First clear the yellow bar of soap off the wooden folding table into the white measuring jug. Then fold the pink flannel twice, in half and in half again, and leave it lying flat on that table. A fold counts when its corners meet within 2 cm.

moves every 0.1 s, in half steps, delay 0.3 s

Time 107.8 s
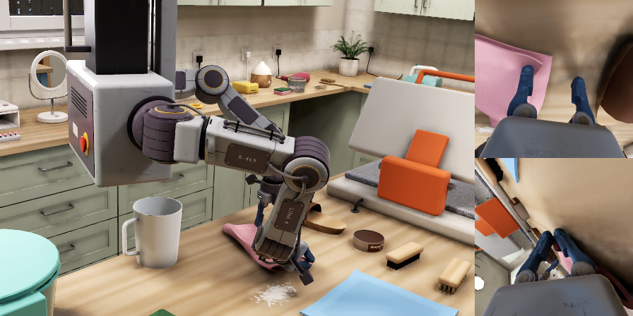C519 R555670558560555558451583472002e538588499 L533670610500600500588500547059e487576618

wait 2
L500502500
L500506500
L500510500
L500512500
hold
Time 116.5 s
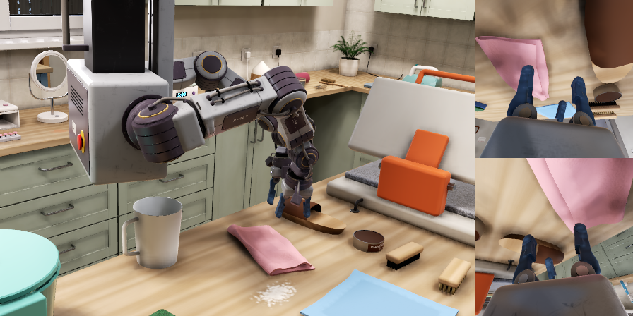C519 R545653588497597522401500488060e524561534 L541653608503597478599500512059e487568628

B500541437
B500545431
B500549426
B501551422
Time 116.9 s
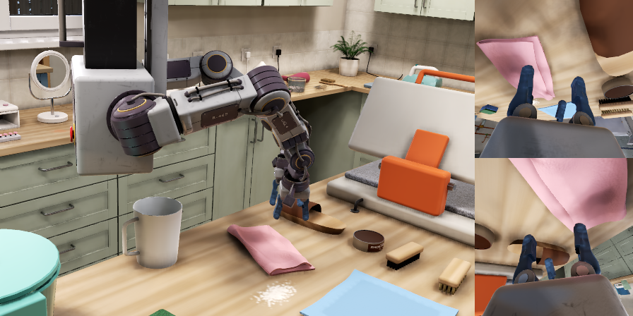C519 R544653586500597522400500500060e517561534 L543653605500597478600500499059e491568631

B501553419
B501555416
B501557414
B501558412
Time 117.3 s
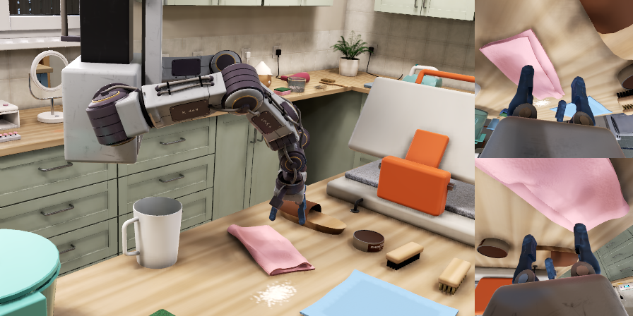C519 R541654581505597522402500521060e504561536 L544653601495597478598500479059e499568637

B501558412
B501557413
B502556414
B502555416
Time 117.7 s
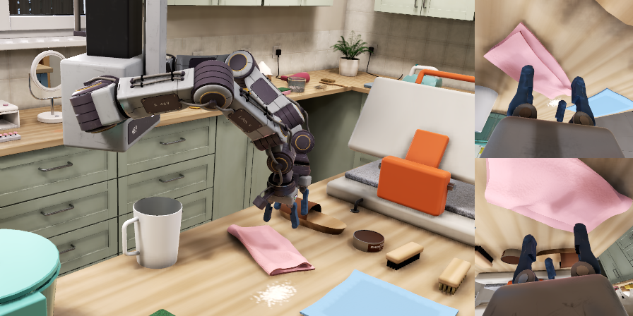C519 R537654577510597520410500544060e490561542 L545653595490597480590500456059e509568641

B501554418
B500551422
B500548426
B501545431
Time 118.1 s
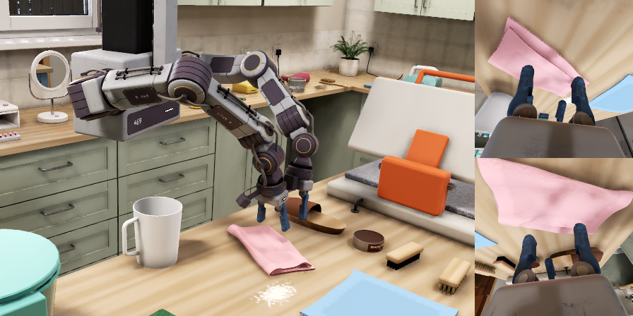C519 R531653573515597516426500567060e475561554 L544653589485597483574500433059e523568643

B500541437
B500537443
B500533450
B500529457
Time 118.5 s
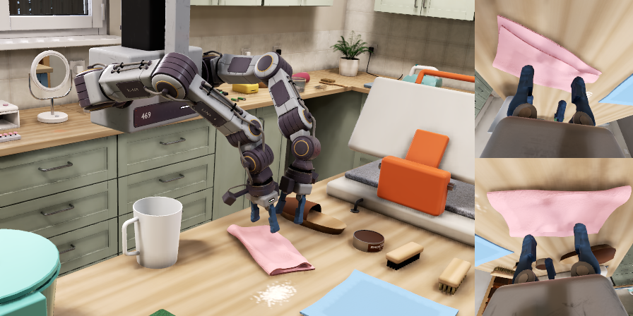C519 R526654572518597513442500581060e467561564 L541653584482597487558500419059e533568641

B499524464
B499518472
B499512480
B500507489
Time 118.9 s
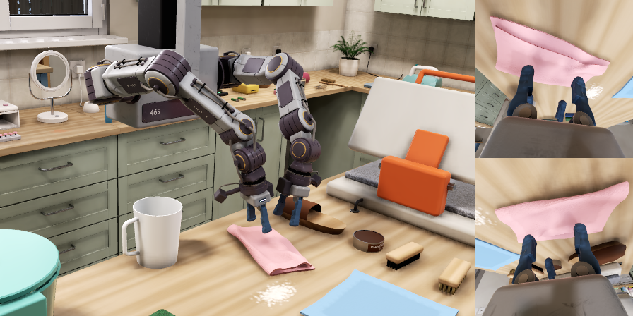C519 R523653571520597511452500588060e465561570 L540653582480597489548500412059e537568640

hold
hold
hold
hold
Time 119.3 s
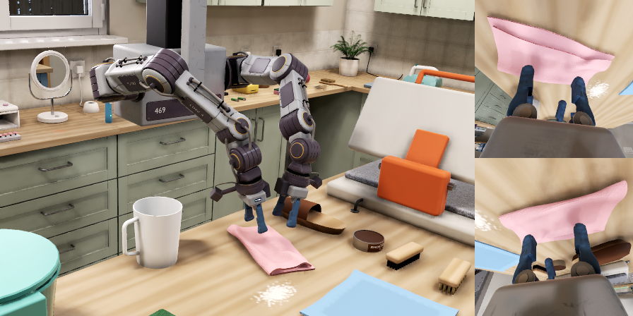C519 R521654571520597509458500591060e463561573 L539653580480597490542500409059e540568639

hold
R501532498501502498500 L496526495499502502500
R502562493503502495500 L494552487499502504500
R502582493503502495500 L492570486498502507500
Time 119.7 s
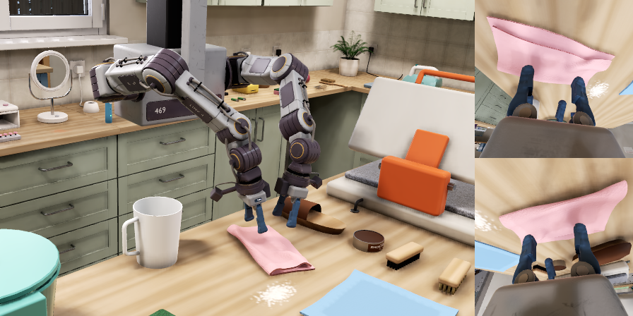C519 R521654571520597509458500591060e463561573 L539653580480597490542500409059e540568638

R500578494503502495500 L494572487
R501564496 L496568493
R499550498 L499562496
R500530500499500498500 L498542499
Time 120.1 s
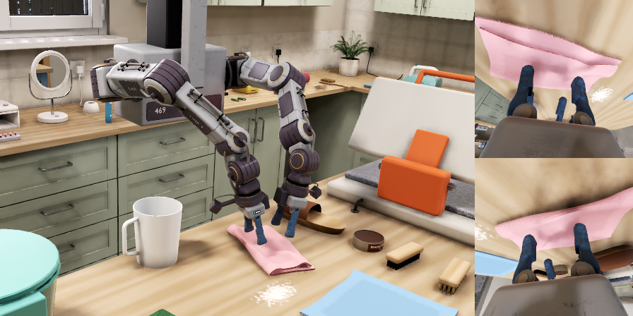C519 R522664570522597510459500591060e464569573 L538662578477597490541500409059e538576636

R500516500
R500506500 L500508500
hold
hold
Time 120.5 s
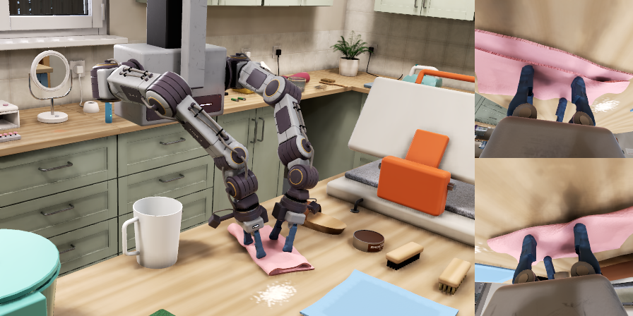C519 R522670570523597511459500591060e465574573 L538670578476597490541500409059e536584635

hold
R498504501500500500490 L501502502500500500490
R498504501500500500490 L502504501500500500490
R498504501500500500490 L501504502500500500490
R500502500498500501490 L500504500500500500490
R498502501498500501490 L499504502500500500490
